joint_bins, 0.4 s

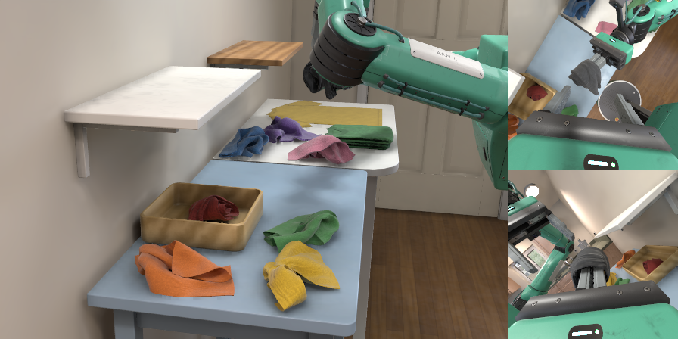R joints 81 57 -83 124 24 10 94, 524 -47 1102, 25 96 13, 84 -15 -52, 4. L joints 107 22 -66 103 106 -97 20, 484 -16 1178, 13 -31 -94, -92 -39 0, 86. Torso joints 537. Base. Camera 376 1408 1328, 19 -93 -31, -98 -21 1

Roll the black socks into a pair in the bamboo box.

128 128 128 128 128 128 128 0 121 127 130 112 136 122 64 216 128 128 128 128
